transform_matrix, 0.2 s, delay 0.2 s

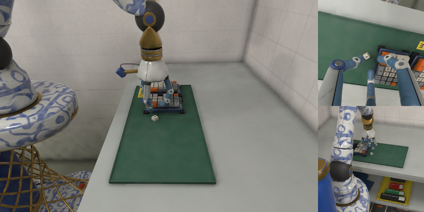R 515 6 58, -1 -1 -100, 33 95 -1, 37, tips 0 -27 147, 23 13 147, -24 13 147. Base. Camera 554 -497 372, -4 84 -54, 100 3 -3
matrix: -0.946 0.325 -0.006 0.515 0.325 0.946 -0.007 0.006 0.003 -0.009 -1.000 0.058; gripper: 0.037; thumb: 0.000 -0.027 0.147; index: 0.023 0.013 0.147; middle: -0.024 0.013 0.147
base: 0.000 0.000 0.000

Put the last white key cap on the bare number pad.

matrix: -0.999 0.044 -0.008 0.516 0.044 0.999 -0.008 -0.010 0.008 -0.008 -1.000 0.042; thumb: 0.000 -0.026 0.147; index: 0.022 0.013 0.147
